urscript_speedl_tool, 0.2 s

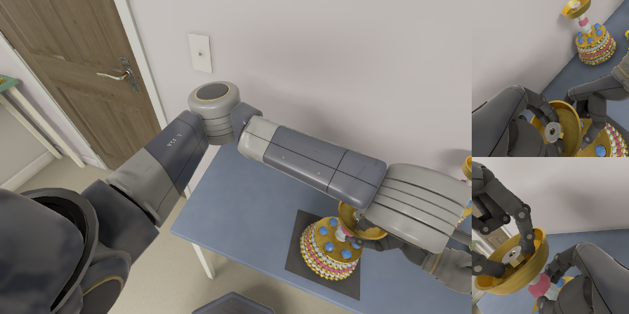R 261 478 183, -91 41 10, 11 0 99, 21, tips 16 28 123, 24 63 125, 7 67 124, -10 43 56, -22 42 51. L 255 396 179, 0 100 0, -60 0 -80, 27, tips 15 -26 125, 24 -67 126, 7 -68 125, -10 -41 66, -21 -40 59. Base. Camera 625, 0 76 65, 100 0 0

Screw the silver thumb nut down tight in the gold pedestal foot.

speedl(in_tool([0.000, 0.000, 0.000, 0.00, 0.00, 0.00]), a=5) # right
rq_move(238) # right
set_thumb([0.000, 0.000, 0.000]) # right
set_index([0.000, 0.000, 0.000]) # right
set_middle([0.000, 0.000, 0.000]) # right
set_ring([0.000, 0.000, 0.000]) # right
set_little([0.000, 0.000, 0.000]) # right
speedl(in_tool([0.002, -0.002, 0.002, 0.00, -0.01, 0.67]), a=5) # left
rq_move(226) # left
set_thumb([0.000, -0.005, 0.000]) # left
set_index([-0.002, -0.008, 0.000]) # left
set_middle([0.000, -0.009, 0.000]) # left
set_ring([0.000, 0.000, 0.000]) # left
set_little([0.000, 0.000, 0.000]) # left
set_base([0.000, 0.000, 0.00])
